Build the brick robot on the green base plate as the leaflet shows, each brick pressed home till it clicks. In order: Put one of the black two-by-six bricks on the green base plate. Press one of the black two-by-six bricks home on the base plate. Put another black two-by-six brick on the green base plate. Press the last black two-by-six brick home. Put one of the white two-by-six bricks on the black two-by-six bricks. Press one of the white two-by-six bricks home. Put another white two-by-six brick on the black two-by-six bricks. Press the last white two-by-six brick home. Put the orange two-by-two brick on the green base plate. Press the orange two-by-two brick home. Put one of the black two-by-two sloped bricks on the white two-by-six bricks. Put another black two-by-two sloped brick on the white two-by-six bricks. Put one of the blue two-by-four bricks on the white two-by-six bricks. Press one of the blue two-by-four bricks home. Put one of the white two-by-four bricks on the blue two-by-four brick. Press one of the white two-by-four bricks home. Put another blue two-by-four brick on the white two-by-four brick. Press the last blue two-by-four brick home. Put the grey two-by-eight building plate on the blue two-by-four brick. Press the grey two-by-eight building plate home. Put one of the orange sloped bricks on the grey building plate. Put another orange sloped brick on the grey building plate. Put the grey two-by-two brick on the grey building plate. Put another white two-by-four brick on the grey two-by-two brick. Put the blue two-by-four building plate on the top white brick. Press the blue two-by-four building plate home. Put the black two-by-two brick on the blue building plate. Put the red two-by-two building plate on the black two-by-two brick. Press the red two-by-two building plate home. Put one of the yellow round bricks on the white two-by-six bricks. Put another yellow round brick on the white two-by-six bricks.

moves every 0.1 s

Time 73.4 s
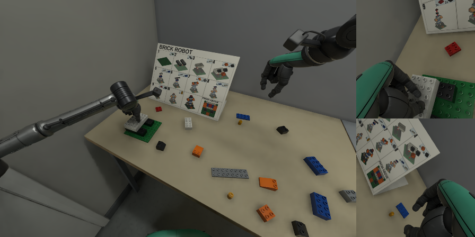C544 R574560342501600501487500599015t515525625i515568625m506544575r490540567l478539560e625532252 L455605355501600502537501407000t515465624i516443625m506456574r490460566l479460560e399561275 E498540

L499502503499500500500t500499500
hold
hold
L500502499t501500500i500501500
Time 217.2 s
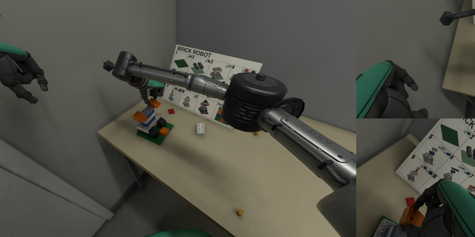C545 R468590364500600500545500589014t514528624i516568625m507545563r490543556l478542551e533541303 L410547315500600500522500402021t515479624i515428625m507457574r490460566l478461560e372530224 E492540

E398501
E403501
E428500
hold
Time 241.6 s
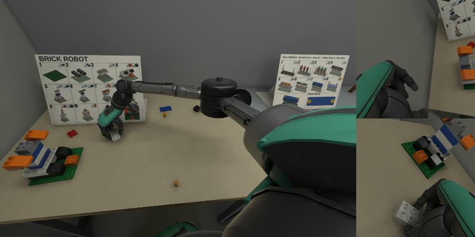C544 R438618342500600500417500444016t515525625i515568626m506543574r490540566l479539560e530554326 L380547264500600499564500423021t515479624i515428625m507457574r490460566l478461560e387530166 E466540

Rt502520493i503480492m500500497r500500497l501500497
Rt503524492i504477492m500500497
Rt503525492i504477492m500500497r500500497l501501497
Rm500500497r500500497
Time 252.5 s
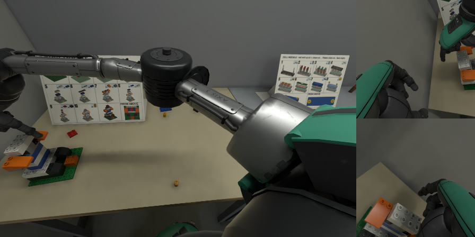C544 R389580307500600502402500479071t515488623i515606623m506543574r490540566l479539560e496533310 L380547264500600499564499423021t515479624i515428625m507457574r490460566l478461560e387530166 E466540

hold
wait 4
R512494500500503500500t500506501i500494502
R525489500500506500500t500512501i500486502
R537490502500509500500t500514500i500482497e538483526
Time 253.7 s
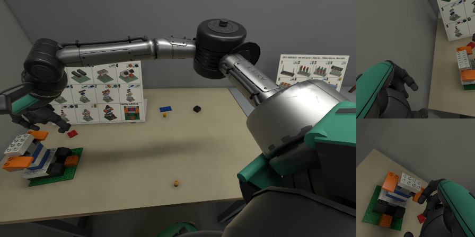C544 R417575311499600501400499506032t516513611i515579610m506543574r490540566l479539560e522523325 L380547264500600499564499423021t515479624i515428625m507457574r490460566l478461560e387530166 E466540

R551499518499514499500t501505493i501497495e548491511
R550498522500514499500t500502499i500499500
R549500524500515499500t500507499i501493499m500500498r500501498l500500498
R546499527499515499500t499500500i500500499m500501500r500500501l500500499
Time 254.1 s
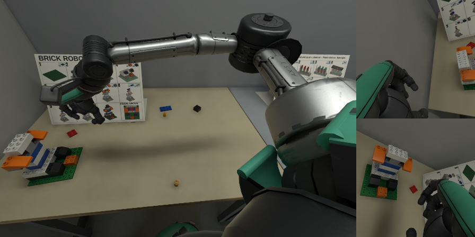C544 R439574321499600501404499528026t516518608i516575609m506543573r490540565l479539559e543520329 L380547264500600500564499423021t515479624i515428625m507457574r490460566l478461560e387530166 E466540

R545501529499515499500t500505499i501496498m500500499r500500499l500500499
R544502532500516499500t501498498i500502499m500500501r500500501l500500501e541502497
R542502534500516499500e538501494
R539503536500515499500m500500501e535504493
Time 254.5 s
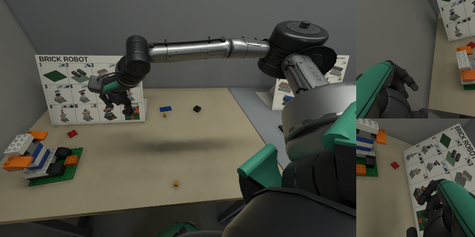C544 R457576335499600501413499550027t516518606i516576607m506543574r490540566l479539559e562522328 L380547264500600500564500423021t515479624i515428625m507457574r490460566l478461560e387530166 E466540

R538504538500515499500t500499500e531506492
R536506540500515499500e527507492
R533506541500515500500e522506493
R530509542500515500500
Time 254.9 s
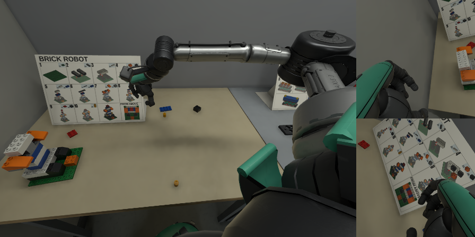C544 R473578352500600500427500568028t516517607i516576607m506544574r490540566l479539559e574525324 L380547264500600499564499423021t515479624i515428625m507457574r490460566l478461560e387530166 E466540

R528510544500515500500
R525513544500515499500
R522516545500515499500
R519521544501515500500
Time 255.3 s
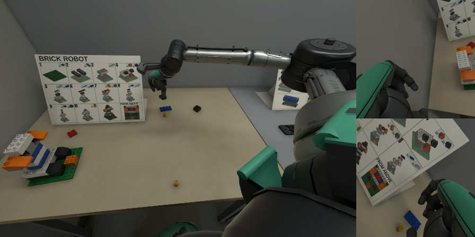C544 R484585372500600499444501583028t516517607i516576607m506544574r490540566l479539559e577528323 L380547264500600500564500423021t515479624i515428625m507457574r490460566l478461560e387530166 E466540

R516525543501515500500e492504504
R512531539501514500500e485505507
R507536535501513500500e481507508
R504541526501512500500
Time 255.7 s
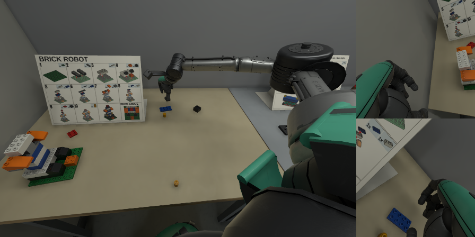C544 R489600389500600500463501593028t516517607i516576607m506544574r490540566l479539559e572531326 L380547264500600500564500423021t515479624i515428625m507457574r490460566l478461560e387530166 E466540

R502541518501510501500
R501539510501506501500
R499532505
R499519501500501500500
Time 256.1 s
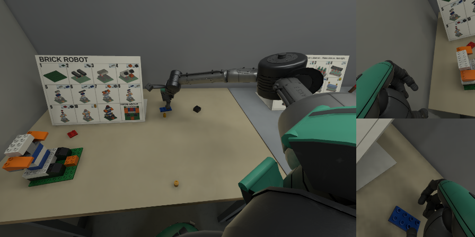C544 R489615393500600500470500595028t516517607i516576607m506544574r490540566l479539559e566537328 L380548264500600499564499423021t515479624i515428625m507457574r490460566l478461560e387530166 E466540

hold
R500500500
hold
R500501499
R501509498501500500500
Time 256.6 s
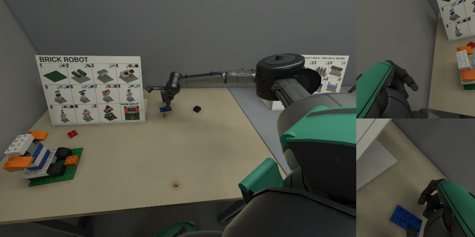C544 R489616393500600500470500595028t516517607i516576607m506544574r490540566l479539559e565538328 L380548264500600499564500423021t515479624i515428625m507457574r490460566l478461560e387530166 E466540

R502518498
R502519499
R501514500e496502501
R500508499
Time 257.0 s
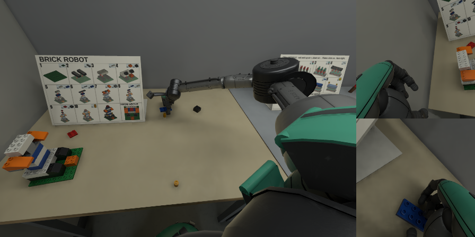C544 R490623392500600501470499596028t516517607i516576607m506544574r490540566l479539559e564540328 L380547264500600499564500423021t515479624i515428625m507457574r490460566l478461560e387530166 E466540

hold
R500502500
hold
Rt500503500i500498500
Rt501508500i501492501
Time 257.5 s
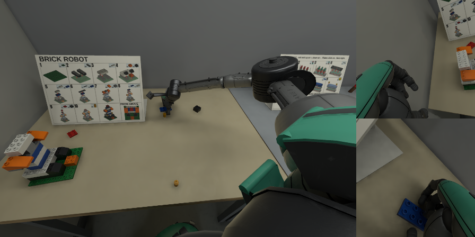C544 R490623393500600501470499595027t516518606i516576607m506544574r490540566l479539559e563540328 L380547264500600500564500423021t515479624i515428625m507457574r490460566l478461560e387530166 E466540

Rt501512500i501488501
Ri501488501
Rt501506500i501495500
Rt500496499i501498498
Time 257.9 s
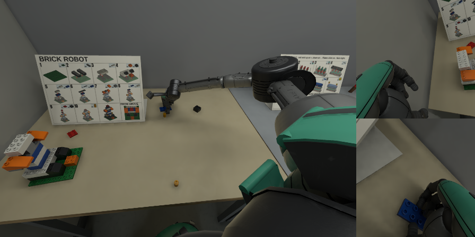C544 R490623393500600501470499596015t517526607i517568609m506544574r490540566l479539559e563540328 L380547264500600500564500423021t515479624i515428625m507457574r490460566l478461560e387530166 E466540

Rt500500498i501494497m500500497r500500498l500500498
Rt500504497i501491495r500500497l501500497
Ri501492497m500500497
Rt501509498i502489497m500500497r500500497l501501497
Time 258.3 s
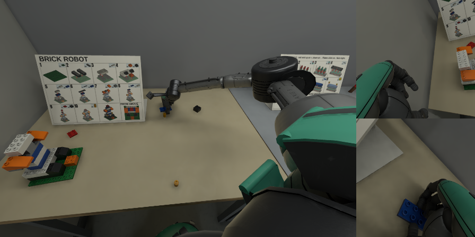C544 R490623393500600501470499595016t517525606i517567607m506544571r490540563l479539557e563540328 L380547264500600499564500423021t515479624i515428625m507457574r490460566l478461560e387530166 E466540

Rt501509497m500500497r500500497
Rm500500497l500500498
Rm500500497r500500497l500500498
hold
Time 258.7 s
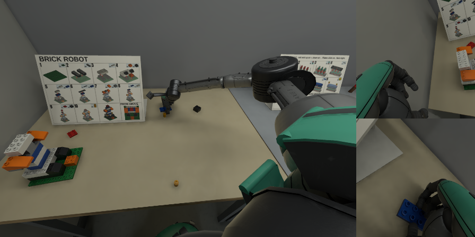C544 R490623393500600501470499595015t517525607i518567608m506544567r491540560l479540554e563540328 L380547264500600500564500423021t515479624i515428625m507457574r490460566l478461560e387530166 E466540

Rm500500497r500501497l500501498
hold
Rm500500497r499501498l500501498
R500500499
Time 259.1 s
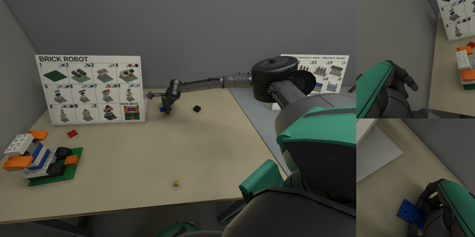C544 R490623393500600501470499595015t517525607i518567608m506544564r490541557l479541552e563540328 L380547264500600500564500423021t515479624i515428625m507457574r490460566l478461560e387530166 E466540

R500498499
R500495500m500501499r500502499l500501499
R500489500
R500479499
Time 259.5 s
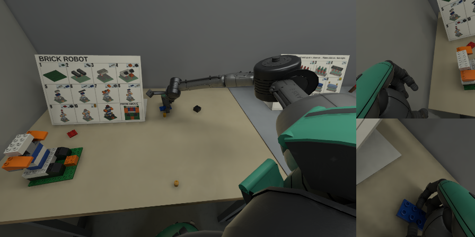C544 R490620392500600501470499596016t517525607i518567608m506545563r490543556l478542551e564539328 L380547264500600499564499423021t515479624i515428625m507457574r490460566l478461560e387530166 E466540

R500469499
R498462497500497500500
R496458494500494500500
R492456489500491500500e509483497
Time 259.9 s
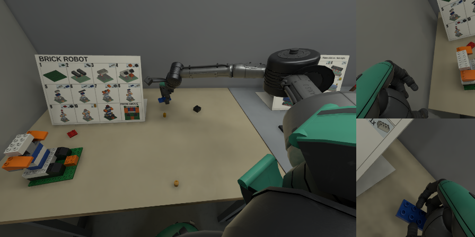C544 R489605391500600501466499594016t517525607i518567608m506545562r490543556l478542551e569534327 L380547264500600499564499423021t515479624i515428625m507457574r490460566l478461560e387530166 E466540

R487456483499488499500
R481459477499486499500
R476464472500485500500
R473470468500485500500
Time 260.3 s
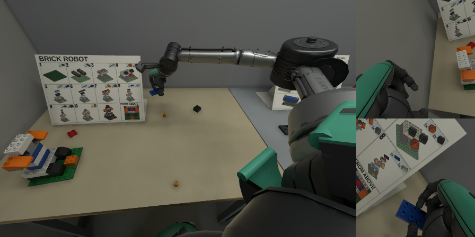C544 R479586380500600501446499584016t517525607i518567608m506545562r490543556l478542551e571528326 L380547264500600499564499423021t515479624i515428625m507457574r490460566l478461560e387530166 E466540

R470476466499485500500
R467481465499485500500e488490503
R464485464500484500500e483490504
R463489464500484500500e479493505
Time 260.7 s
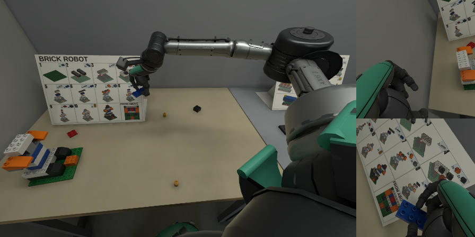C544 R466579366500600501430499571016t517525607i518567608m506545562r490543556l478542551e566524327 L380547264500600499564500423021t515479624i515428625m507457574r490460566l478461560e387530166 E466540

R463491464499485500500e477496505
R463492464499485500500e477495504
R462494465500484500500e472496504
R461496466500484501500e471498503
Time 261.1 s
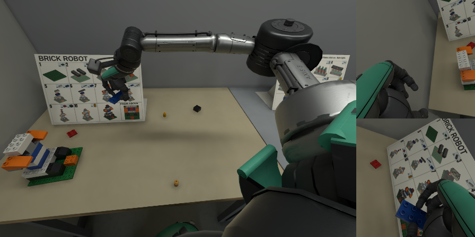C544 R448575348500600501413500550016t517525607i518567608m506545562r490543556l478542551e555522329 L380547264500600499564499423021t515479624i515428625m507457574r490460566l478461560e387530166 E466540

R461497466499485501500e470499502
R460496466500485501500e466497500
R460499467500485500500e465501499
R459498468500485500500e464502497
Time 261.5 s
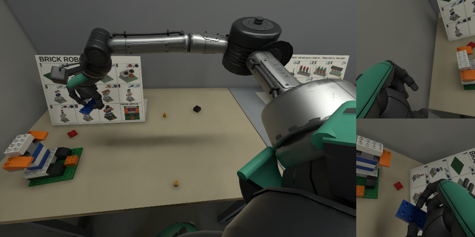C544 R430574334500600500404500528016t517525607i518567608m506545562r490543556l478542551e540521329 L380547264500600499564499423021t515479624i515428625m507457574r490460566l478461560e387530166 E466540

R459500468500485500500e461502494
R458499469500485501500
R458500469500485501500
R459504470500485501500
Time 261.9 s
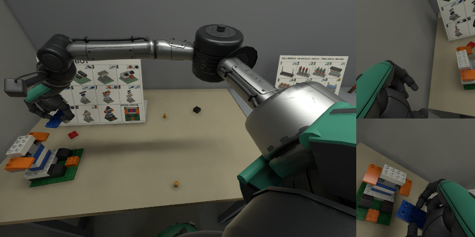C544 R411576320500600500400500505016t517525607i518567608m506545562r490543556l478542551e521525326 L379549265500600499564499423021t515479624i515428625m507457574r490460566l478461560e387530166 E466540

R457502472500485501500
R459504475500486501500e459511480
R463506477500487501500e462509478
R469509482500489501500
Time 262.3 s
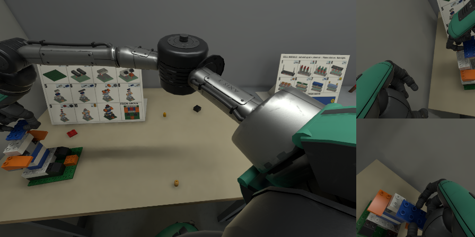C544 R394576309500600500401500484016t517525607i518567608m506545562r490543556l478542551e503528316 L380547264500600499564499423021t515479624i515428625m507457574r490460566l478461560e388530166 E466540

R476509487501492501500
R487508493501496501500
hold
R500500501500500500500
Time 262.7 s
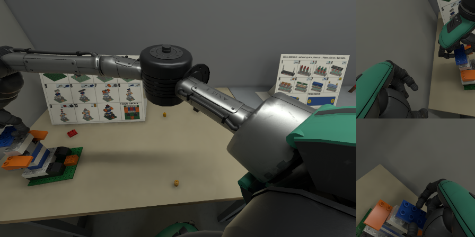C544 R389579306499600500402499479016t517525607i518567608m506545562r490543556l478542551e496532310 L380547264500600500564500423021t515479624i515428625m507457574r490460566l478461560e387530166 E466540

R501500501500500500500
hold
hold
R500505501
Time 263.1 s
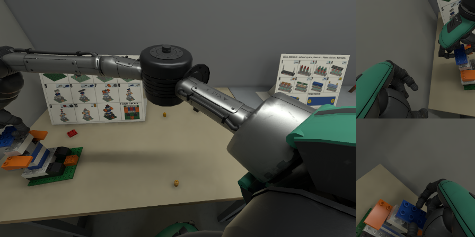C544 R389579306499600500402499478016t517525607i518567608m506545562r490543556l478542551e496532310 L380547264500600499564499423021t515479624i515428625m507457574r490460566l478461560e387530166 E466540

R500510501500500501500
R500512500
R501510500
R500507500
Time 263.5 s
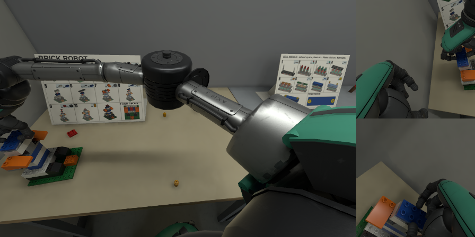C544 R389584307498600500402498478016t517525607i518567608m506545562r490543556l478542551e496534311 L380547264500600499564499423021t515479624i515428625m507457574r490460566l478461560e387530166 E466540

R500504500
hold
hold
hold
R501499499
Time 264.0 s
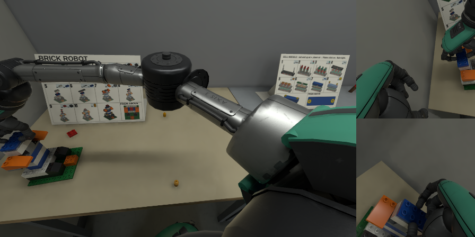C544 R389585307498600500402498478016t517525607i518567608m506545562r490543556l478542551e496535311 L380547264500600499564500423021t515479624i515428625m507457574r490460566l478461560e387530166 E466540

hold
hold
R501500500
hold
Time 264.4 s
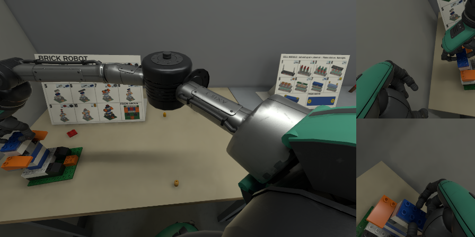C544 R389585306498600500402498478016t517525607i518567609m506545562r490543556l478542551e496535311 L380547264500600499564499423021t515479624i515428625m507457574r490460566l478461560e387530166 E466540

R501502500
R500504500
R500506500
R501508500
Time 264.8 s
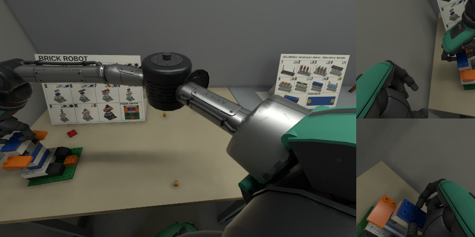C544 R389585307498600500402498479016t517525607i518567608m506545562r490543556l478542551e496535311 L380547264500600500564500423021t515479624i515428625m507457574r490460566l478461560e387530166 E466540

R500500500
Rt501507497i502488494
hold
hold
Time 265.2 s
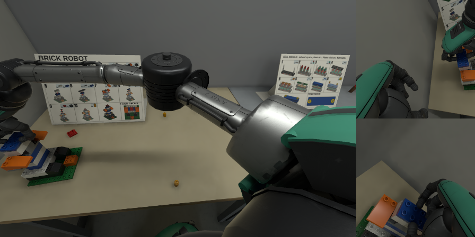C544 R389585306499600500402499479015t518525607i518566607m506545562r490543556l478542551e496535311 L380547264500600499564499423021t515479624i515428625m507457574r490460566l478461560e388530166 E466540

hold
hold
R500500500500499499500t500509496i501491497
R500500500501499495500
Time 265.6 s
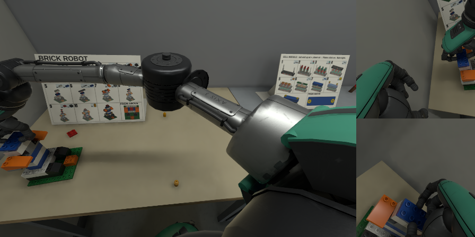C544 R389585306499600500402499478015t518525607i518565606m506545562r490543556l478542551e496535310 L380547264500600499564500423021t515479624i515428625m507457574r490460566l478461560e387530166 E466540

R499500500502499491500
R499500500502500493500
hold
hold
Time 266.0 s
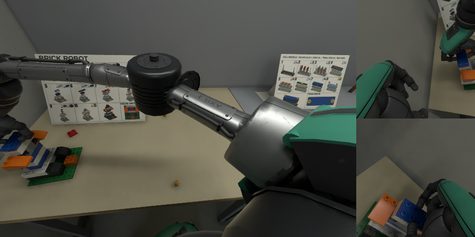C544 R389585307508600502403508478015t518525607i518565606m506545562r490543556l478542551e491534306 L380547264500600500564500423021t515479624i515428625m507457574r490460566l478461560e388530166 E466540

R500500500
hold
R500500499
hold
R501500499
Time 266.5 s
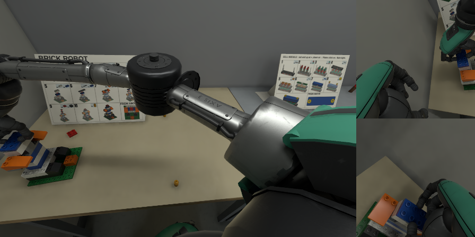C544 R389585306508600502403508478015t518525607i518565606m506545562r490543556l478542551e491534306 L380547264500600499564499423021t515479624i515428625m507457574r490460566l478461560e387530166 E466540

R501500500
R501500501
hold
R500500501
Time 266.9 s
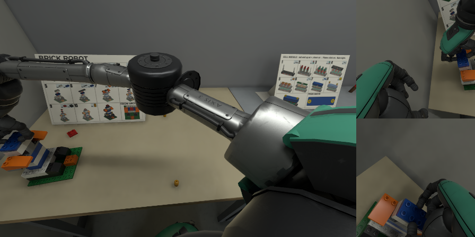C544 R389585307508600502403508478015t518525607i518566606m506545562r490543556l478542551e492534306 L380547264500600500564499423021t515479624i515428625m507457574r490460566l478461560e387530166 E466540

hold
R500500500
R500502500
R500504500
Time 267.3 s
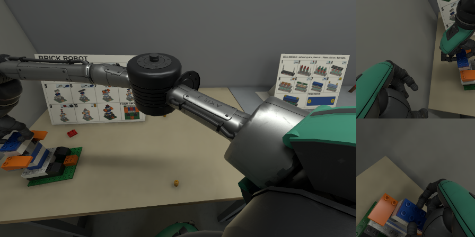C544 R389585307508600502403508478015t518525607i518566606m506545562r490543556l478542551e491534306 L380547264500600500564500423021t515479624i515428625m507457574r490460566l478461560e387530166 E466540

R500507500
R500509500
R500499500t499508496i501491499
hold
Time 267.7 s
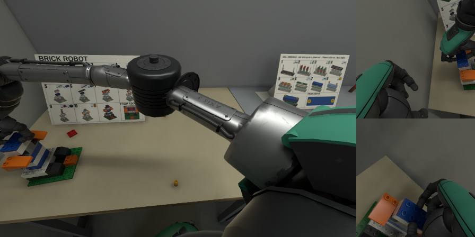C544 R389586307508600502403508478015t518525607i518566606m506545562r490543556l478542551e491534306 L380547264500600500564500423021t515479624i515428625m507457574r490460566l478461560e387530166 E466540

hold
hold
hold
hold
